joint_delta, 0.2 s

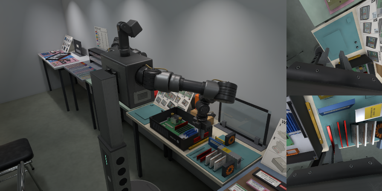R joints 83 56 -118 124 -63 -22 -28, 354 -356 149, 0 0 -100, 3 -100 0, 5. L joints 101 59 -123 130 -68 -11 -150, 372 373 232, 0 0 -100, 80 -61 0, 33. Torso joints 879. Base. Camera -601 -1277 1054, 46 78 -42, 84 -53 -7

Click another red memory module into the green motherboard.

R499480504498496501519495 L500501500499501500498500 B500500500
